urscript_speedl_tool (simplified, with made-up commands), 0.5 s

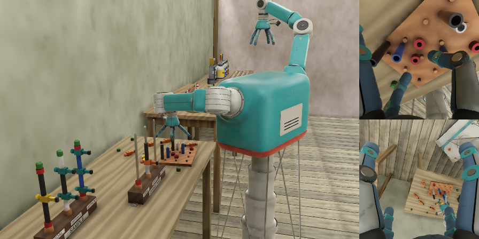R 476 113 1961, 0 100 0, -70 0 -71, 126, tips 0 -73 123, 72 0 123, 0 72 123, -72 0 123. L -52 608 1734, 0 100 0, 11 0 99, 37, tips 0 25 123, 93 0 111, 0 -25 124, -96 0 109. Base. Camera 728, -1 28 96, 100 2 0

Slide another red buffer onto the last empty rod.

right: speedl(in_tool([0.000, 0.000, 0.000, 0.00, 0.00, 0.00]), a=5)
right: rq_move(0)
right: set_thumb([0.000, 0.000, 0.000])
right: set_index([0.000, 0.000, 0.000])
right: set_middle([0.000, 0.000, 0.000])
right: set_ring([0.000, 0.000, 0.000])
left: speedl(in_tool([-0.001, 0.001, 0.042, 0.00, 0.00, 0.00]), a=5)
left: rq_move(181)
left: set_thumb([0.000, 0.000, 0.000])
left: set_index([0.000, 0.000, 0.000])
left: set_middle([0.000, 0.000, 0.000])
left: set_ring([0.000, 0.000, 0.000])
set_base([0.000, 0.000, 0.000])
